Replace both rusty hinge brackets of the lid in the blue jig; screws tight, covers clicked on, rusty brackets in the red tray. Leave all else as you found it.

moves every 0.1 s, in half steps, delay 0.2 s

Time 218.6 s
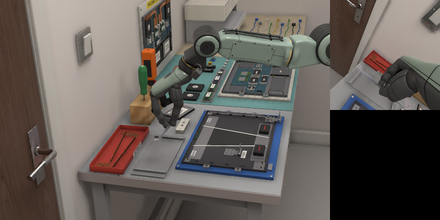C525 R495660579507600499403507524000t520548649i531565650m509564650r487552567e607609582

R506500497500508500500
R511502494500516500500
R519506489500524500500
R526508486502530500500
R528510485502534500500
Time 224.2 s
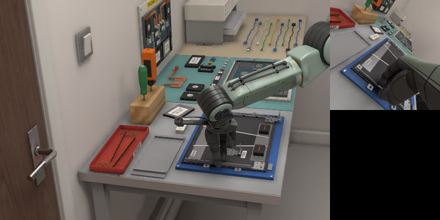C525 R529684561506600500521499598013t519540649i531572650m509572650r487550576e600602562

hold
R502490500r500500501
R502478502
R503464504
R505458505502498498500
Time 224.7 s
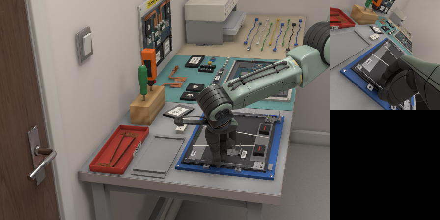C525 R530682561506600500521499598013t519540649i531572650m509572650r487548580e601602562

R507468507503486495500
R509486507505474493500
R509494507507468493500
R511496508507464493500
R512498510507464493500
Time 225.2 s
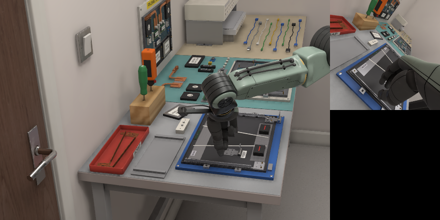C525 R531674563509600503508496600013t519540649i531572650m509572650r487548580e607607564

R514500512507466495500
R514502510507466495500
R514502510507464493500
R514500510507464493500
R514500512507466493500
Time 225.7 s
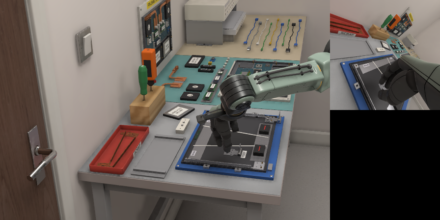C525 R535674566513598514474490596013t519540649i531572650m509572650r487548580e618612567

R514500512507466493500
R514500512507466495500
R516502510507466495500
R516502510507466493500
R514502510507464493500
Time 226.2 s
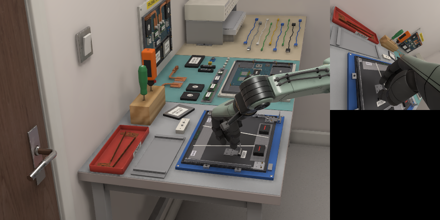C525 R539674570513596525443487581013t519540649i531572650m509572650r487548580e630617572

R514500512507464495500
R514500512507466495500
R516500512507466493500
R516502512507466493500
R516502512507466493500
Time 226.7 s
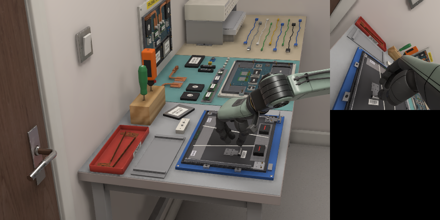C525 R543674573509593535419487557013t519540649i531572650m509572650r487548580e642620579

R514502510507466493500
R511506508505468495500
R509512507504480497500
R505514505502492498500
R502510502
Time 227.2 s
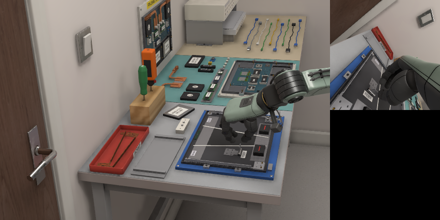C525 R546675576503590543405490528013t519540649i531572650m509572650r487548580e653621584

R500504500
hold
hold
R500508502
R498516502500502500500
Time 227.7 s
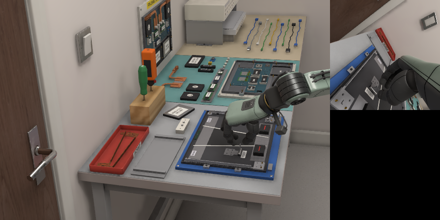C525 R547676577503590543404490527013t519540649i531572650m509572650r487548580e653621584

R498520500
R498520500498502502500
R500518500
R500514500500500500500
R500506500
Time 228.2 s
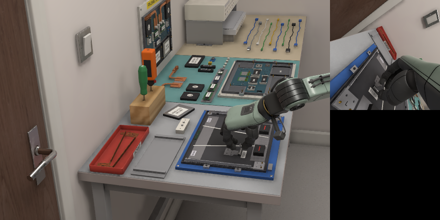C525 R546681577503590543405490528013t519540649i531572650m509572650r487548580e652621584

hold
Rt500503500m500497500
Rt500506500i500496501m500494500
hold
Rt500506500i500495500m500494500
Rt500505500i500494500m500494500
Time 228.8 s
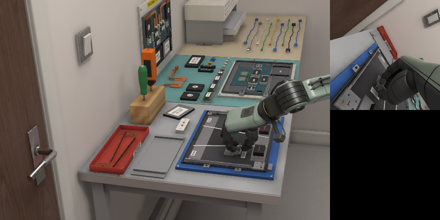C525 R546682577503590543405490528007t520544649i531571650m509568650r487548580e652621584

Rt500502499i500497499m500499499
Rt500504498i499497499m499498498r500500499
Rt501508497i499497498m499498498r500500496
hold
Ri499497499m500496499r500500496
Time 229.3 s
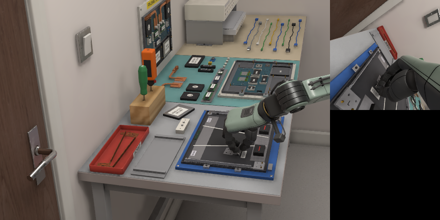C525 R546682577503590543405490528000t519547649i531566650m508565650r487548579e652621584

Rm500496498r500500497
R500496500r500500497
R500490500r500500497
R500486500r500501497
R502484498
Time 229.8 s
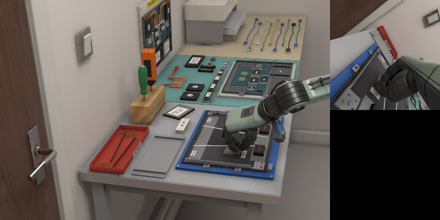C525 R546682577503590543405490528000t520548648i531566650m508564650r487548573e652621584

R508484489r500501497
R516486475
R522492462r500501497
R527498455
R529502453500498500500
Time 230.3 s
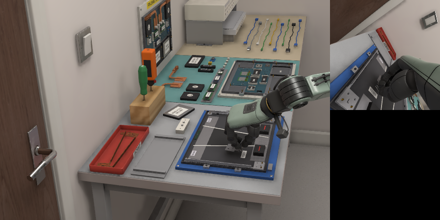C525 R549678573503590543405490528000t520548648i531566650m508564650r487550569e653621584

R528502457t500507498r500501499
R521500468
R513500480
R505500491
hold
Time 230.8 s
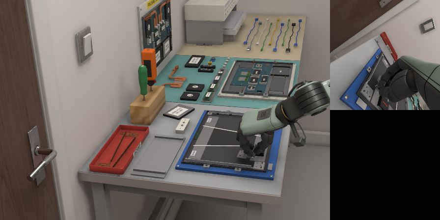C525 R555678563502590543404489527000t519548649i531566650m508565650r487551567e654621584

hold
R505500495500498498500
R513500490500496498500
R520500487498494500500
R522500484498494500500
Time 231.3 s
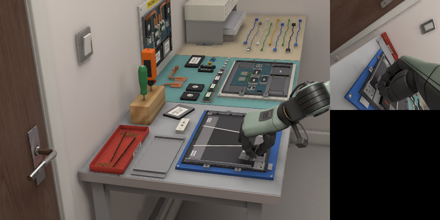C525 R557678561503590543404490526000t519548649i531566650m508565650r487551567e654621584

R524500484498492498500
R524502484498492498500
R522502484498494498500
R520502485498494498500
R515504492
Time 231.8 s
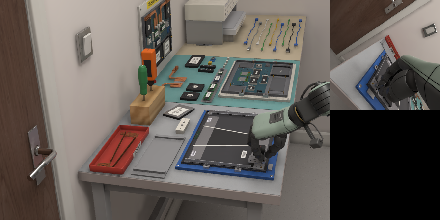C525 R563678557500591541402491520000t519548649i531566650m508565650r487551567e658621588

R508506497500498500500
R502504498
hold
hold
hold
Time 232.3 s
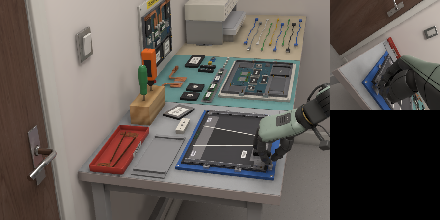C525 R565679555499591541402491517000t519548649i531566650m508565650r487551567e659621589

R500502502498500500500
R498506502
R498506502
R500506500
R502508500
R500508500
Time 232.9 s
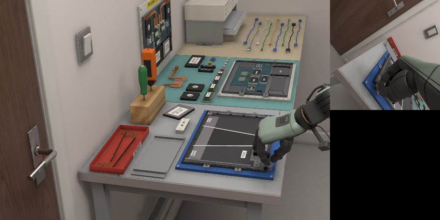C525 R565680555499592540402491517000t519548649i531566650m508564650r487551567e659621589

Rm500498500
hold
hold
R498498500
R498496500
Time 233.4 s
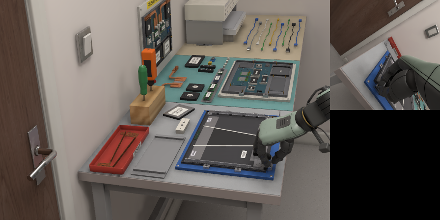C525 R565681555499592540402491517000t519547649i530565650m508564650r487551567e659621589

R498494502
R500494502
R500494500
R500494500
R500494500
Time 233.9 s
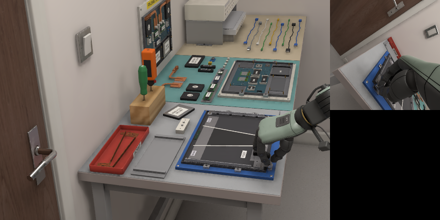C525 R565680555499592540402491517000t519547649i530566650m509565650r487551567e659621589

R500498500
hold
hold
R500502498502504500500
R500504498506506497500
R500506498506504497500
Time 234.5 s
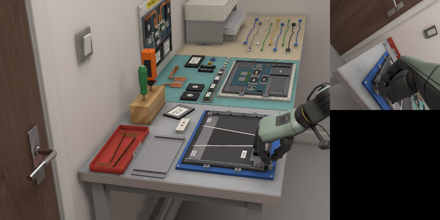C525 R565679555499591540402491518000t519547649i530566650m509565650r487551567e659621588

R500506498
R500508500
R500506500500502500500
R500504500
hold
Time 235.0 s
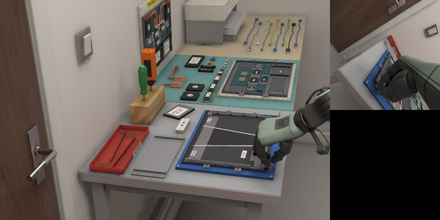C525 R565681555502590543402492520000t519547649i530566650m509565650r487551567e657621587

Rm499496498
hold
Rt501505498i500498499m500497498
Rt500502500i500499500m500499500
Rt500499500i500501500m500501500
Rm500501500
Rt500499500i500501500m500501500
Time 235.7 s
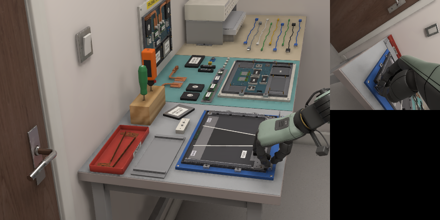C525 R565682555502590543403492521000t519547649i531566650m508565650r487551567e657621586

Rt500499500i500501500m500501500
Rt500497500i500503500m500503500
Rt500494500i500506500m500507500r500499504
Rt501495500i500505500r500497507
Rm500503500r500498509
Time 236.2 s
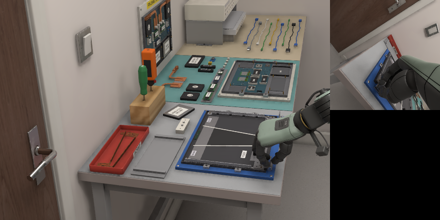C525 R565682555502590543403492521007t519543649i531569650m508569650r487551568e657621586

Rr500499507
Rr500500505
Rr500500503
hold
Rr500500501
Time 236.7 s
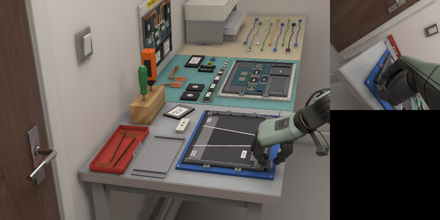C525 R565682555502590543403492521013t520540649i531572650m508572650r487549579e657621586

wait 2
R500492500
R500484500
R500476500
R500472502
R500476500
R500484500
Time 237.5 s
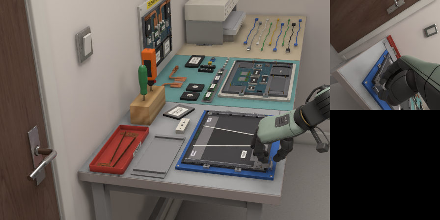C525 R565678555502590543403492521013t520540649i531572650m508572650r487549579e657621587

R500492500
hold
hold
Rt500498500i500502501m500499499
Rt499487502i499515503m499491491
Rt499469503i498534503m498479471
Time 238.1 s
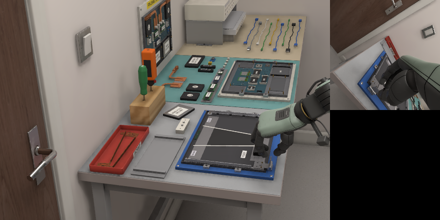C525 R565675555502590543403492521013t519540649i531573650m508572650r487549579e657621587

Rt500457500i491544499m499482454
Rt501460496i491537495m500491453
Rm501499472
Ri496508497m501500489
Rt500496499m501501495
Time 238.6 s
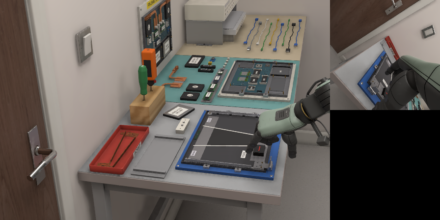C525 R565675555502590543403492521077t519491648i522623649m507552595r487549579e657621587

hold
hold
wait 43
R495500505t500504502i500495502
R490500512t500510502i500490502
R483500521500502502500t500513501i500487501
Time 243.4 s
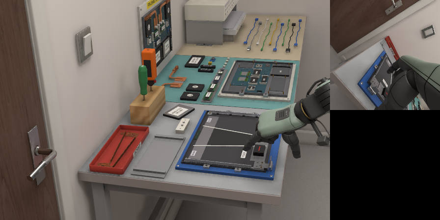C525 R565675555502590543403492521083t519487647i519625648m508553590r487549579e657621587

R476502530500504502500t500511500i500487500
R466502542500506500500t500508500i500490500
R459502549500508502500i500490500
R452502556500508502500t500502498i500490493
R449502563500508502500t500505499i501489487
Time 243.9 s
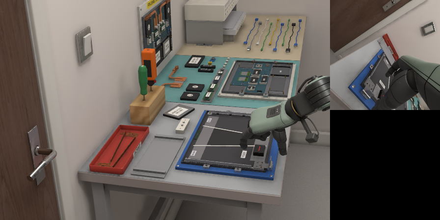C525 R558675563503590543403492525058t519503650i520607650m508553590r487549579e656621586

R446502565500508502500t500508499i502490483
R446502565501510504500t500509496i502491487
R446502565501510504500t501510489i502491493
R444502566501508504500t502511483i501491498
R444504568501508504500t502510484i501490500
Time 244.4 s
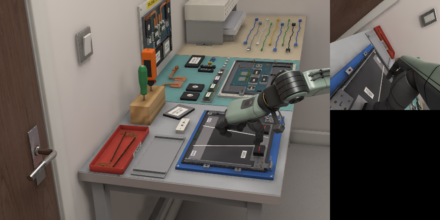C525 R544676581506591542406491533039t520512646i522589631m508553590r487549579e649621583

R446504565500510502500t501509490i501489500
R448502565500510502500t501509496i501495500
R446502565501508504500t501509499i501495500
R446502565501508504500t500507500
R444502566500508502500t500507500i500497500
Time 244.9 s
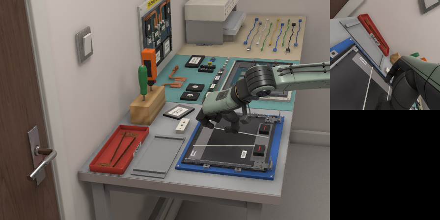C525 R529677599508591541410490541017t522528629i524576631m508553590r487549579e637619582

R444502566500508502500t500508500
R446502565501510504500t500499499i500497499m500500499
R449502561501510504500t500498500i500499500m499500500
R452502556500508502500t500501500m500500501
R459502549500506502500i500501500m500500501
